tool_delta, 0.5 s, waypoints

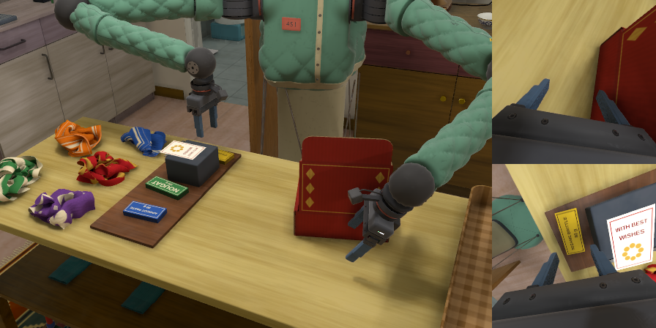R -150 717 1393, 1 100 0, -54 0 -84, 60. L 211 763 905, -46 86 24, 21 -16 96, 90. Base. Camera 825, -2 52 85, 100 4 0

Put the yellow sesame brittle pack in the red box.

R516497567500499500500 L500499500500500500500 B500500500
